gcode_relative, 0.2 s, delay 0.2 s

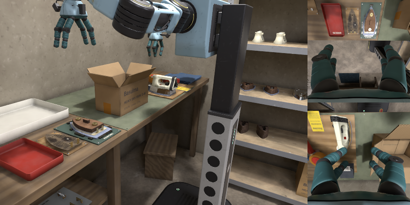R 384 -205 278, 0 1 -100, 0 100 1, 52, tips 19 -34 131, 19 35 131, -19 35 131, -19 -35 131. L 331 462 389, 0 0 -100, 0 -100 0, 112, tips 19 66 131, 19 -66 131, -19 -66 131, -19 66 131. Base. Camera -309 1059 472, 45 -83 -33, -87 -49 3

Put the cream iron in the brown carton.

T1 G91 G1 X-4.1 Y-29.9 Z-33.7 A0.0 B-0.3 C0.1 S50.0
T1 M100 (thumb) 0.0 -3.2 0.3
T1 M100 (index) 0.0 4.6 0.6
T1 M100 (middle) 0.0 4.6 0.6
T1 M100 (ring) 0.0 -4.6 0.6
